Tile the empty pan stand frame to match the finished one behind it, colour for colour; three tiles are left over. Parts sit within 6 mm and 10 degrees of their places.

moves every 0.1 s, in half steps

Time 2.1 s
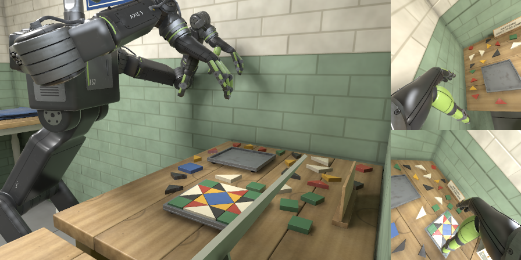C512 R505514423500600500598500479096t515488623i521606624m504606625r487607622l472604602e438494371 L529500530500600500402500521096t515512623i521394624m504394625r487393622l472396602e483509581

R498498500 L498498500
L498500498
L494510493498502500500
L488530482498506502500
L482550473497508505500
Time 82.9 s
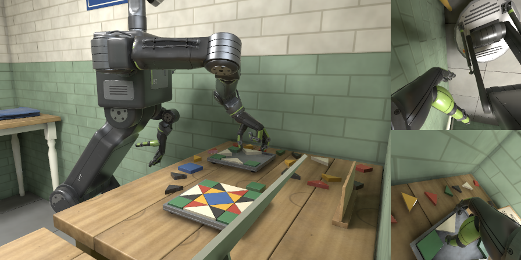C512 R552569499500600500599500486062t515508624i524585625m506585626r490540566l479539559e517490432 L442596557411546502454414479096t515512623i521394624m504394625r487393622l472396602e405533577

R508480498500498500500t500512500i500488500m500488500
R514488499t500510500i500493500m500495500
R524496499500498500500t500503500i500495500m500495500
R553498501500494500500t500502500e502496508
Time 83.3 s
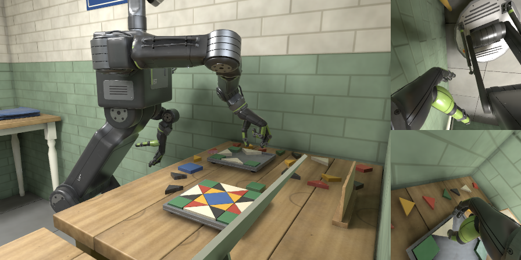C512 R556567499500600500599500487038t515521625i524573625m506574626r490540566l479539559e517488432 L442596557411546502454414479096t515512623i521394624m504394625r487393622l472396602e405533577

R580498501500492500500e503498514
R594498500500492500500t500507499i499496500m500496499r500500498l500500499e504506520
R598500501502490500500t500502500i500499500m500498500r500500501l500499500e505526521
R599502503502490500500m501500500r500500501e503556524
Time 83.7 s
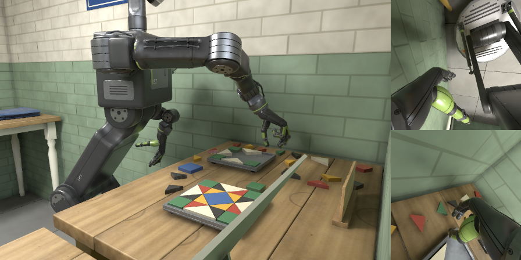C512 R576567499500600500600500494029t515525624i523569625m506569625r490540565l479539559e518490436 L442596557411546502454414479096t515512623i521394624m504394625r487393622l472396602e405533577

R595506502502490498500i500502500m500502500l500500501e500570529
R582508499500492498500i500501500e498560537
R561510497500494498500e495554534
R534506499e497534523
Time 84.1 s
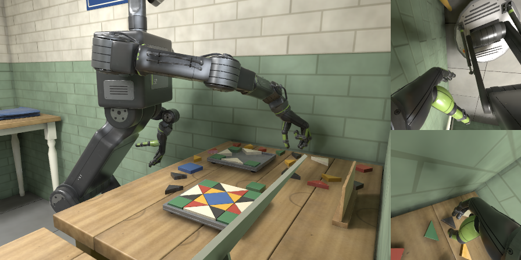C512 R593568500499600500600501500032t515523625i524571625m506571625r490540566l479539560e518504444 L442596557411546502454414479096t515512623i521394624m504394625r487393622l472396602e405533577

R516504499e497518513
R506500499
hold
hold
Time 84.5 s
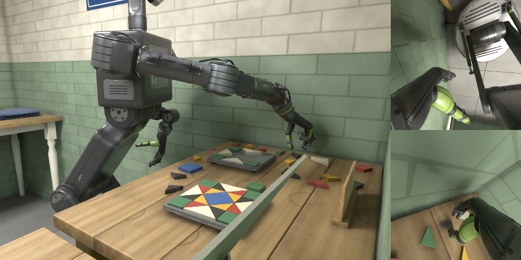C512 R596569500500600500600500500032t515523625i524571625m506571625r490540566l479539560e517506446 L442596557411546502454414479096t515512623i521394624m504394625r487393622l472396602e405533577

hold
hold
R498512498e496518501
R498524498e493532504
R498526498
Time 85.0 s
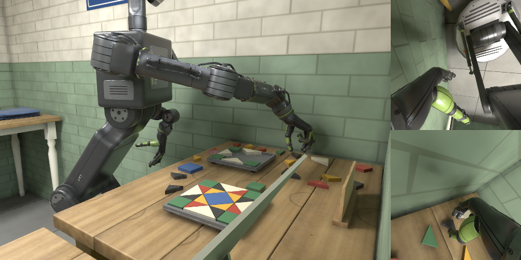C512 R595572500500600500600500500032t515523625i524571625m506571625r490540566l479539560e516509446 L442596557411546502454414479096t515512623i521394624m504394625r487393622l472396602e405533577

R500520498
R500514498
R500510498t500506500i500495500m500495500
hold
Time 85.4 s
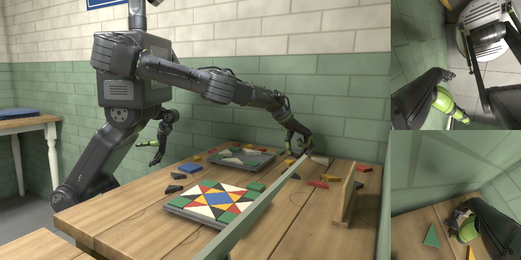C512 R595576500500600500600500500031t515524625i524570625m506570625r490540566l479539560e516512447 L442596557411546502454414479096t515512623i521394624m504394625r487393622l472396602e405533577

Ri500495500
Rt500505500i500495500m500495500
Rt500504500i500495500
Rt500499500i500495500m500498500
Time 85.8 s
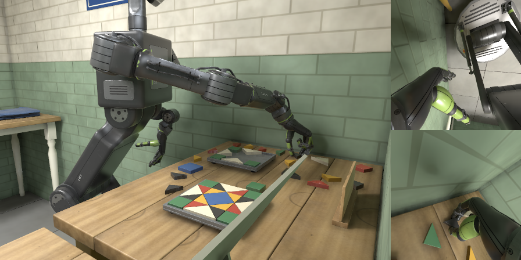C512 R595576500501600500600499500020t515530625i524563626m506565626r490540566l479539560e516512447 L442596557411546502454414479096t515512623i521394624m504394625r487393622l472396602e405533577

Rt500503499i500499499
Rt501508498i499498499m500497499r500500498l500500499
Rt501511497i499498499r500500497l501500497
Ri499497499m500496498
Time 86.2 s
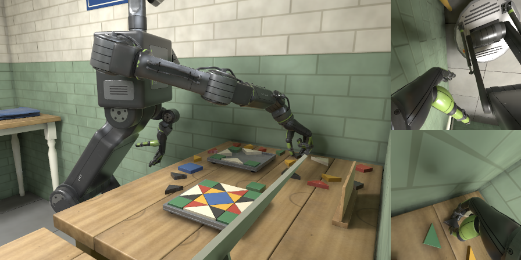C512 R595576500501600500600499500018t515531624i524563625m506565626r490540565l479539559e516512447 L442596557411546502454414479096t515512623i521394624m504394625r487393622l472396602e405533577

R500496498i500495499r500500497l501501497
R500490498t500507498r500500497l501500497
R498482498r500500497
R495474497t500508498i499496499r500500497l500500498
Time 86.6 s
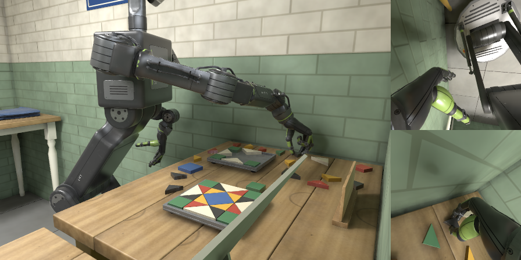C512 R595574500501600500600499500018t515531624i524562626m506564625r490540561l479539555e516511446 L442596557411546502454414479096t515512623i521394624m504394625r487393622l472396602e405533577

R490468494
R484464491r500501497l500501498
R474466485500498502500
R447478471500494502500
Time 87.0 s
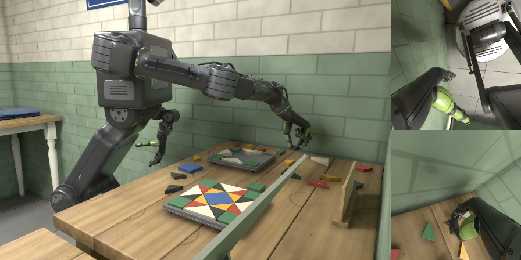C512 R592567498500600500600500501018t515531624i524562626m506564625r491541558l479540553e516508440 L442596557411546502454414479096t515512623i521394624m504394625r487393622l472396602e405533577

R419492456500492500500t501509498r499501499l500501499e481494404
R403500449500490500500i499496499m500495499
R399500448500490502500t501510497i499495498m500495498r499501499l500501499
R399500448500490502500t501511497i499494498m500494498r500501499
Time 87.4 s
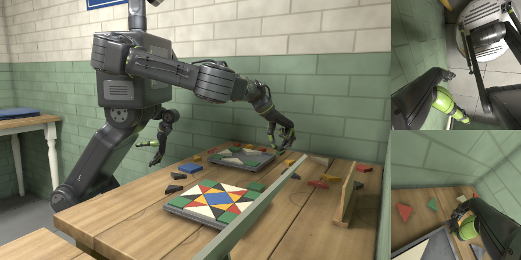C512 R572566488501600500600499507017t515531624i524562625m506564625r490541557l478541552e510508418 L442596557411546502454414479096t515512623i521394624m504394625r487393622l472396602e405533577

R399502448500490502500e455496418
R399506448498490502500r500501499l500500499
R403508449498490502500r500501499
R417510459500492502500
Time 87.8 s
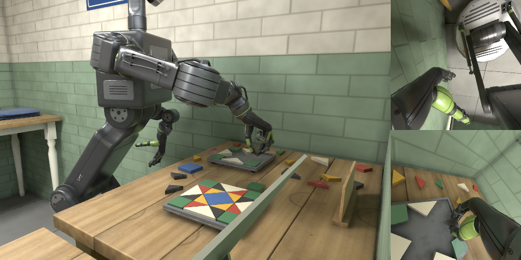C512 R550567477501600500599499515017t515531624i524562625m506564625r490543556l478542551e499508401 L442596557411546502454414479096t515512623i521394624m504394625r487393622l472396602e405533577

R438508470500494502500
R463504481
R484502491
R495502497500498502500
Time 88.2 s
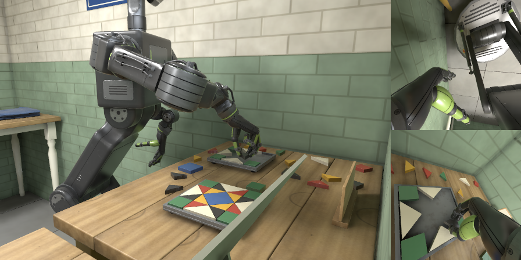C512 R541568472501600500599499517017t515531624i524562625m506564625r490543556l478542551e493509394 L442596557411546502454414479096t515512623i521394624m504394625r487393622l472396602e405533577

hold
hold
R500500500
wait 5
R502500502
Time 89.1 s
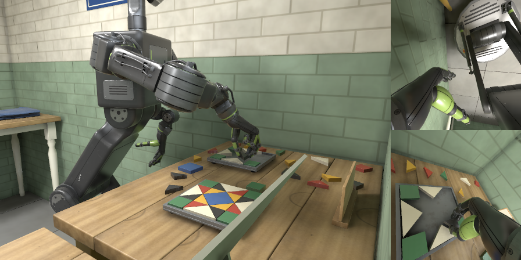C512 R541568472500600500598500518017t515531624i524562625m506564625r490543556l478542551e492509394 L442596557411546502454414479096t515512623i521394624m504394625r487393622l472396602e405533577

hold
hold
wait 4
R498500500500502500500
R498502500500504500500
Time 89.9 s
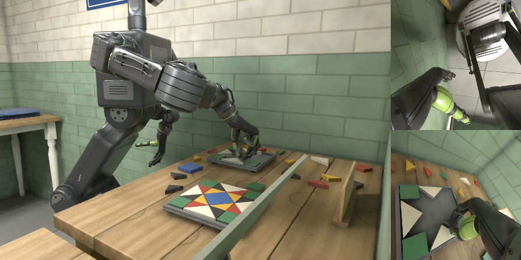C512 R541568472500600500599500517017t515531624i524562625m506564625r490543556l478542551e492509394 L442596557411546502454414479096t515512623i521394624m504394625r487393622l472396602e405533577

R498506500
R500508500
R500506500
hold
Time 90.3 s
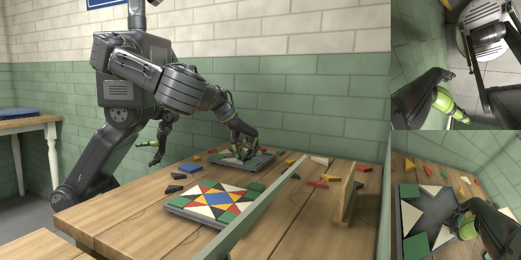C512 R540570472500600500599500516017t515531624i524562625m506564625r490543556l478542551e492510395 L442596557411546502454414479096t515512623i521394624m504394625r487393622l472396602e405533577

R500500498
R501500494t502511497
R500500492
R498500492t502508498i499496499m500496499
